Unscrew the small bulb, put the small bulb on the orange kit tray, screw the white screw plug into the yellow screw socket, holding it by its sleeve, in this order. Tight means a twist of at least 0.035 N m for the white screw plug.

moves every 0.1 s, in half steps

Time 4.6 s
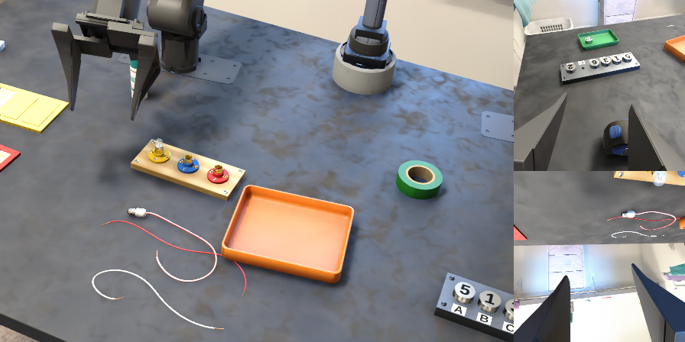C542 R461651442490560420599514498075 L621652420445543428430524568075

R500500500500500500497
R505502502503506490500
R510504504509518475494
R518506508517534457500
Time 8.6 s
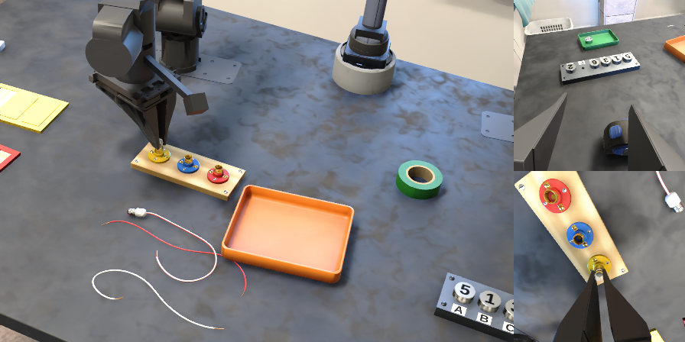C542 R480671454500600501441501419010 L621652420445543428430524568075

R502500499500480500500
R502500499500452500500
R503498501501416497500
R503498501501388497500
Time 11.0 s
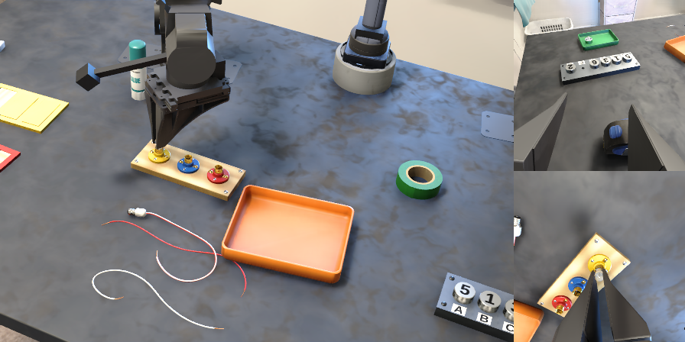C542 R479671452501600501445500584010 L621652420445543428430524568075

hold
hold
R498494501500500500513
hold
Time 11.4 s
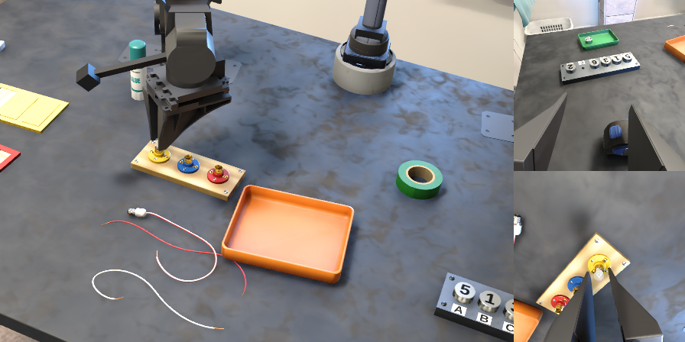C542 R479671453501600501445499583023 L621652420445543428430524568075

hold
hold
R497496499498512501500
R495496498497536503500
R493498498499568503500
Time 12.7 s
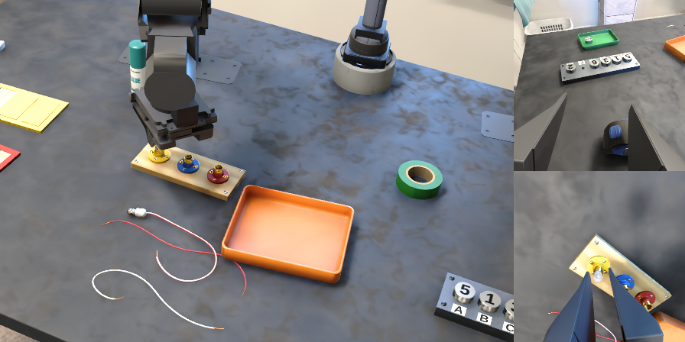C542 R478670454499600501590501543023 L621652420445543428430524568075

R503500503500628500500
R503500501501630502500
R503500503501628502500
R503500503501630502500
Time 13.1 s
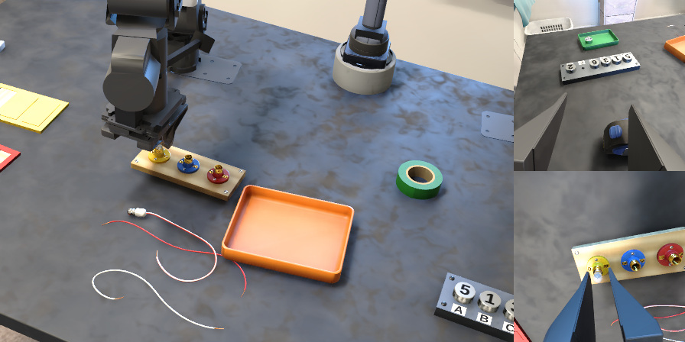C542 R479670454499600501591501458023 L621652420445543428430524568075

R503500503501628502500
R503500501500628500500
R503500501500628500500
R502498499499626503500
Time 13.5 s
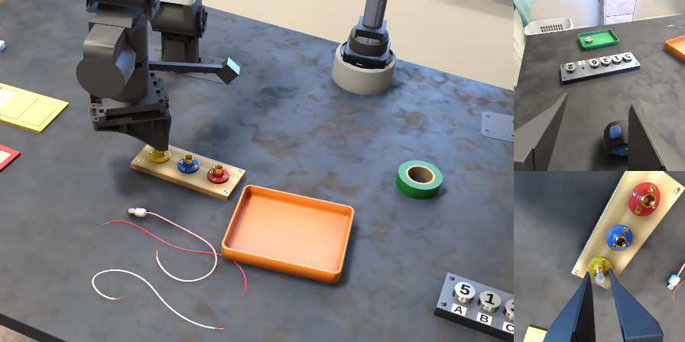C542 R480671454500600502526502403023 L621652420445543428430524568075

R503498497499628503500
R501500497498614501497
R499500498500592500500
R497500499500560500497
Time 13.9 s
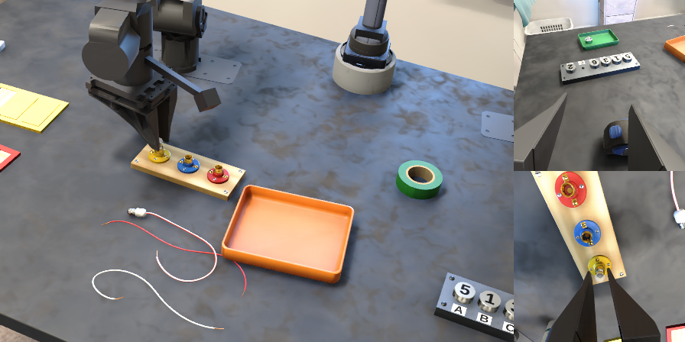C542 R480671454500600502451502413020 L621652420445543428430524568075

R500500500500528500500
R503500503500508500497
hold
R502500499499504498497
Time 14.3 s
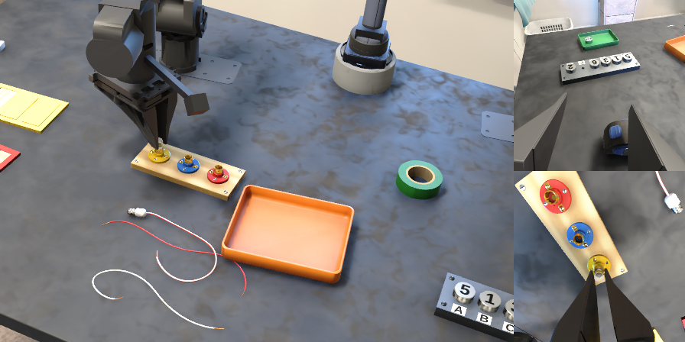C542 R480671453500600502441501419014 L621652420445543428430524568075

hold
R502500499500502500497
hold
R500500500499490498500
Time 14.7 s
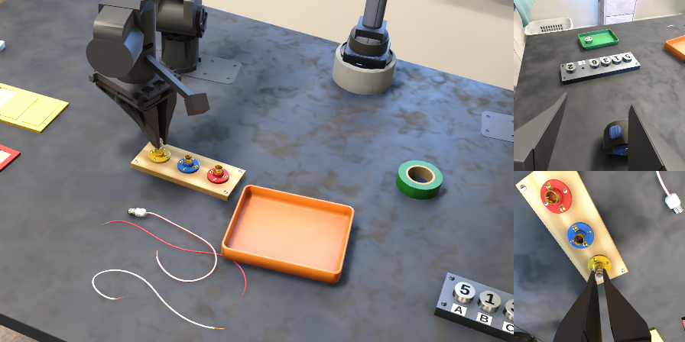C542 R480671454500600502441502419010 L621652420445543428430524568075

R500500500499468498500
R503500501500434500500
R501500504501402497500
R501498504501380497500
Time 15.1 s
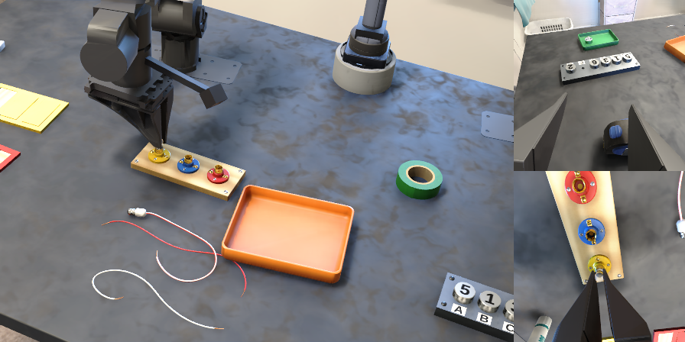C542 R479671454499600502477501403010 L621652420445543428430524568075

R500498504501372497500
R497498503501372497500
R498498501501372497500
R498498501501372497500
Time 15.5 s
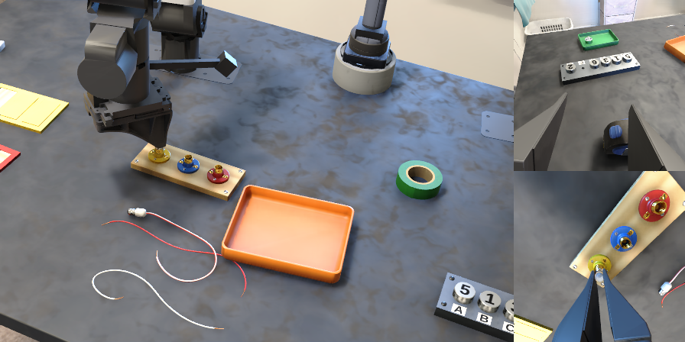C542 R479670454499600501561502420010 L621652420445543428430524568075

R498498501501374497500
R496498501502374499500
R496496500502374499500
R497496499502372499500
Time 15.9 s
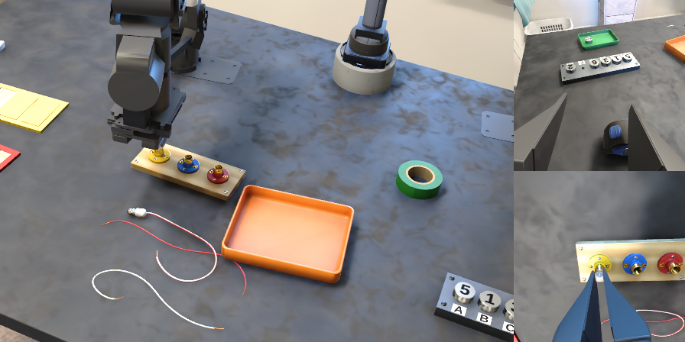C542 R478670454499600500600501495010 L621652420445543428430524568075

R497496499502372499500
R498496501503374501500
R496496501503374501500
R498496501503372501500
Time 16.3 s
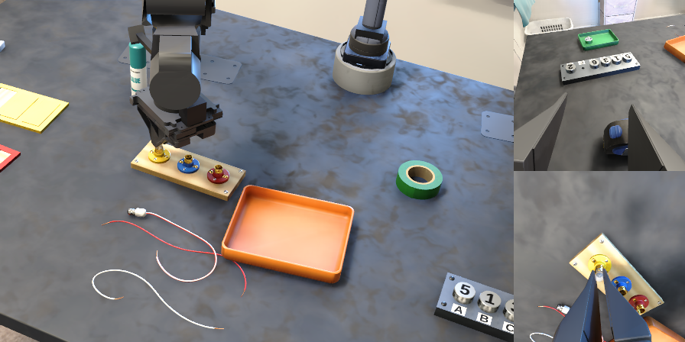C542 R478670453499600500568501573010 L621652420445543428430524568075

R498496501503372501500
R498494501501372502500
R498494501500372500500
R500494500501386502500
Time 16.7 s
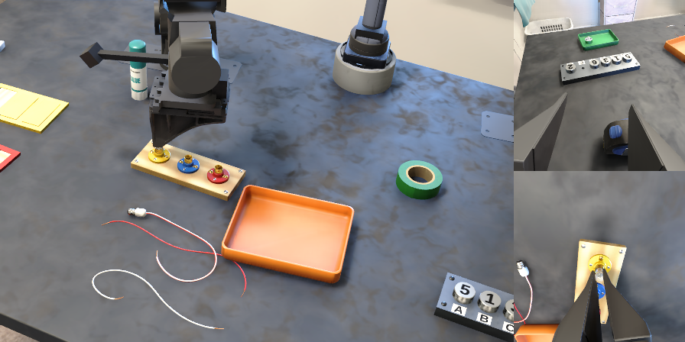C542 R478670452500600500487500599010 L621652420445543428430524568075

R502494499499408503500
R497494499498440501500
R500494500498470501500
hold
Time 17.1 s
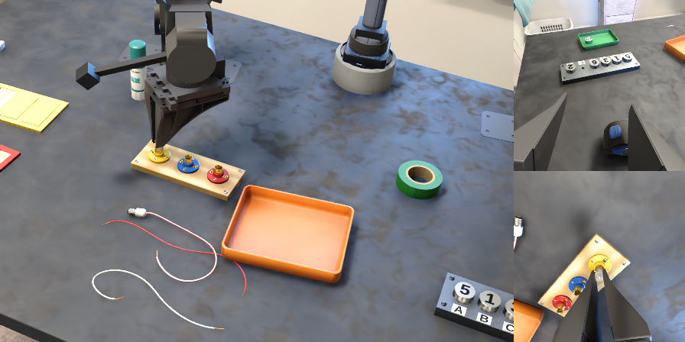C542 R479670452500600500445500584010 L621652420445543428430524568075

hold
R496494500498500501513
hold
R498494501
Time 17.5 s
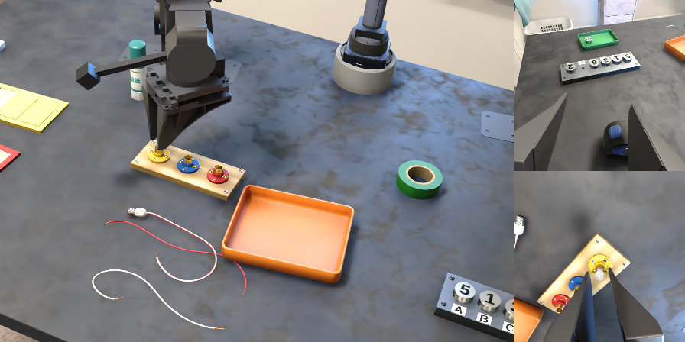C542 R479670452500600500444500583023 L621652420445543428430524568075

hold
R496496501501504502500
R496500501501524502500
R496500500501552502500
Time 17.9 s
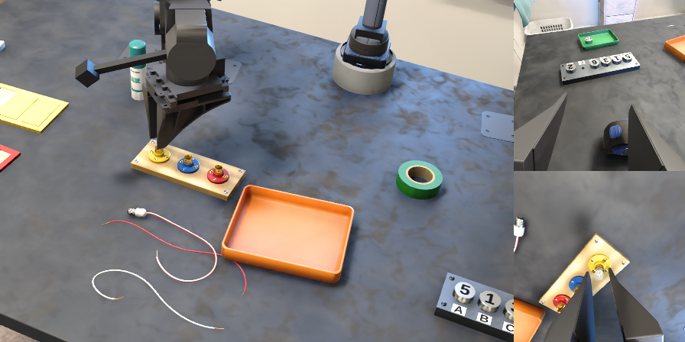C542 R479670452500600500446500584023 L621652420445543428430524568075

R496502500501586502500
R496500500499610503500
R496500501499624503500
R499500503498628501500
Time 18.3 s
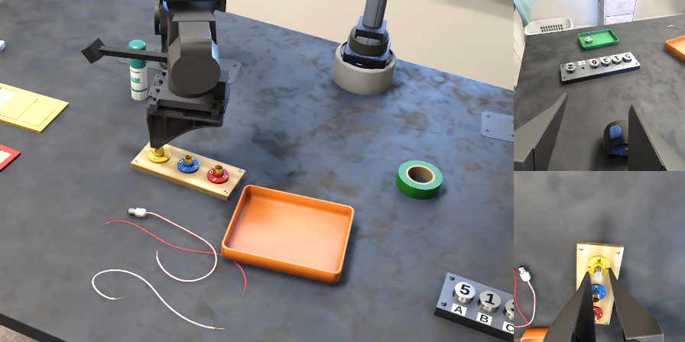C542 R478670453499600500504500600023 L621652420445543428430524568075

R501500502498628501500
R499500503499626503500
R501500502501626502500
R499500503500628500500
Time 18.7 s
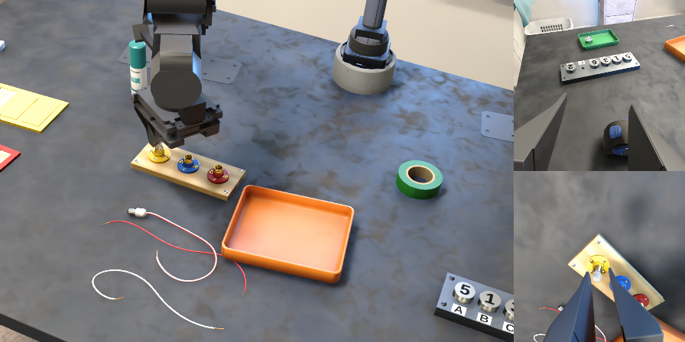C542 R478670454499600501579501561023 L621652420445543428430524568075

R499500503499628503500
R501500504499628503500
R505500502500626500500
R503500503502628499500
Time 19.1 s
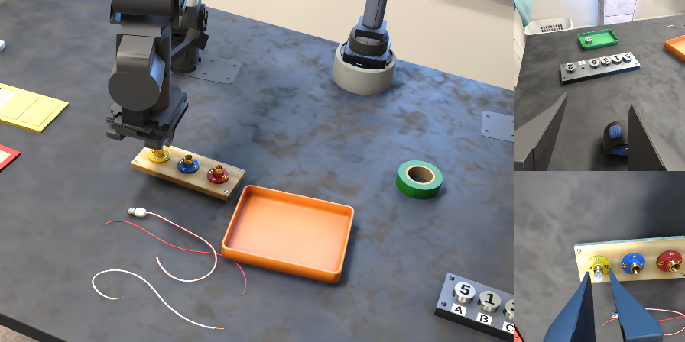C542 R479670454499600501595501468023 L621652420445543428430524568075

R504500505501628502500
R505498502501628502500
R505498502500628500500
R502498499498626501500
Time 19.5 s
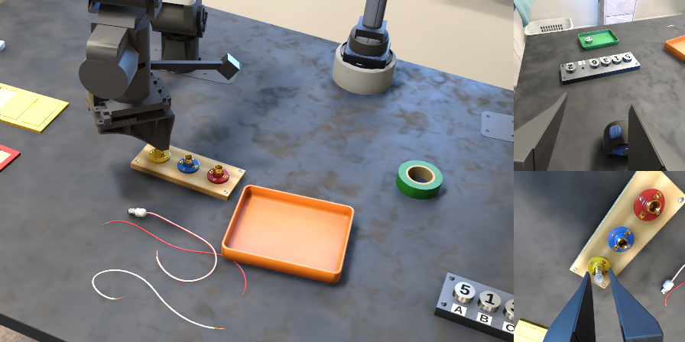C542 R480670454499600502535502406023 L621652420445543428430524568075

R503500501500626500500
R503500497500622500497
R501500497500604500500
R499500498498580501497
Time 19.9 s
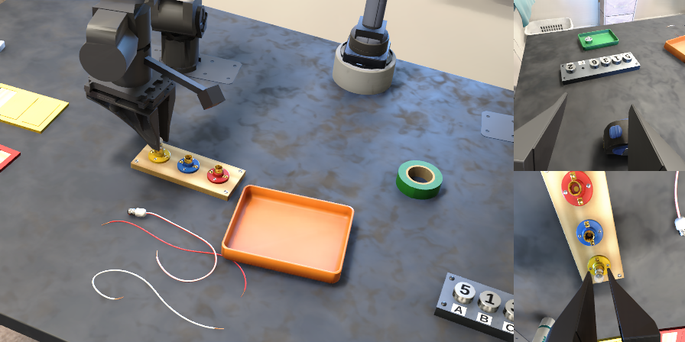C542 R480670453500600502457502410020 L621652420445543428430524568075

R500500500498544501497
R503500501500516500497
R503500501500502500497
R503498501499502498497
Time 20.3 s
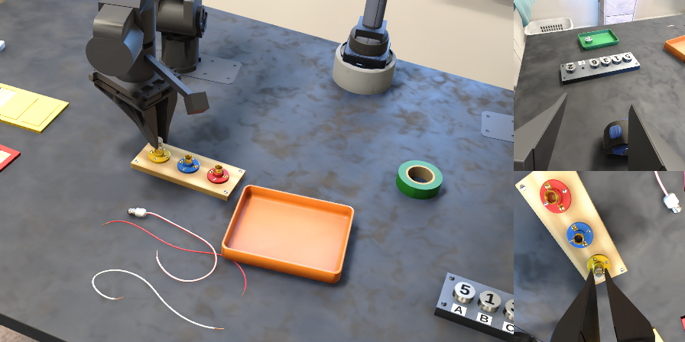C542 R480670453500600501441501419014 L621652420445543428430524568075

R502498499499504498497
R502500499500502500497
hold
R500500500500500500497
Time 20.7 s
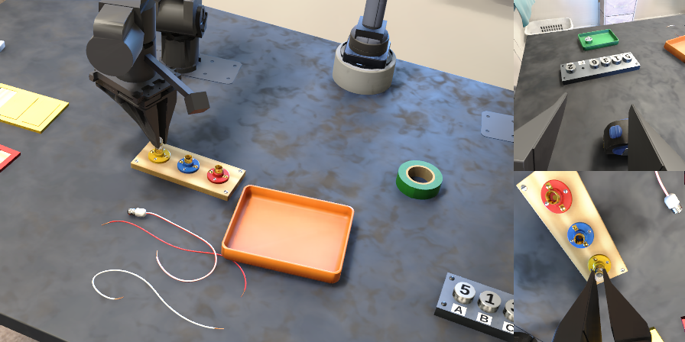C542 R480670453500600501441501419010 L621652420445543428430524568075

R500498500499480498500
R503498501501450497500
R503500503502416499500
R501500504500388500500
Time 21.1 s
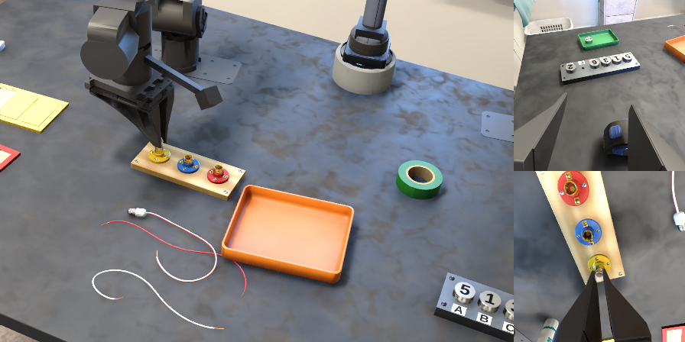C542 R480670454500600502460501408010 L621652420445543428430524568075

R500498504501374497500
R498498505503372497500
R497498503503372497500
R496498501503372497500
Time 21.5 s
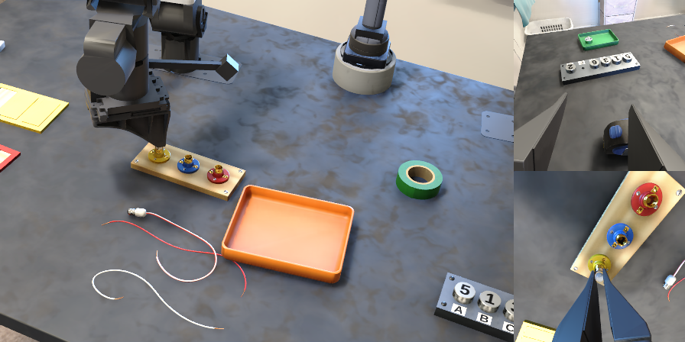C542 R479670454499600501551502414010 L621652420445543428430524568075

R496498501501372497500
R496498500501370497500
R496498501502372499500
R496496500503370501500
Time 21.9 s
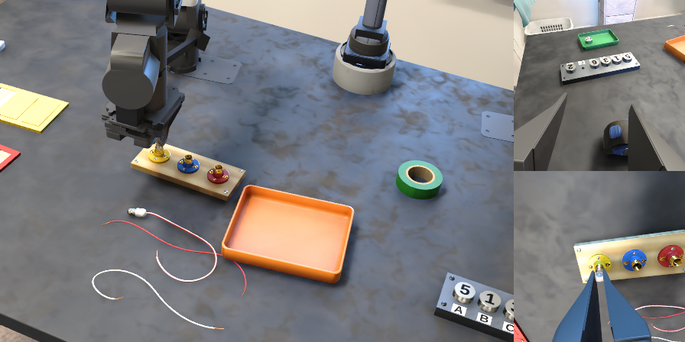C542 R478670454499600500599501485010 L621652420445543428430524568075

R496496500504374500500
R497496499504374500500
R499496496502374499500
R497496499502374499500
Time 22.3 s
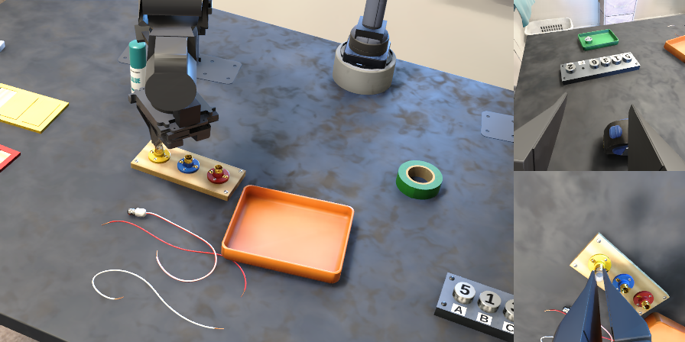C542 R478670453499600500576500566010 L621652420445543428430524568075

R497494499500372500500
R499494498501370502500
R500494500501374502500
R500494500500378500500
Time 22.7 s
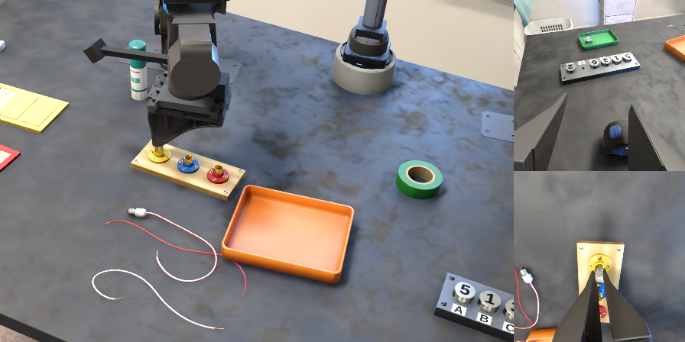C542 R479670452500600501498499600010 L621652420445543428430524568075

R499494498498396501500
R501494497498420501500
R500494500498456501500
hold
